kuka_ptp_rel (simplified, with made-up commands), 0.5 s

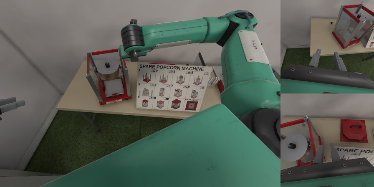R joints 96 44 -92 123 -125 95 92, 589 -200 321, 60 -22 -77, -27 -96 7, 20. L joints 104 88 -112 123 -83 29 -14, 545 338 289, 61 -55 -58, -68 -74 0, 40. Torso joints 635. Base. Head -24 54. Camera 121 -28 677, 54 -24 -81, -41 -91 0

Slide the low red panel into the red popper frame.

R: PTP_REL {A1 1.79, A2 18.25, A3 0.15, A4 6.35, A5 6.66, A6 -2.02, A7 -9.07}
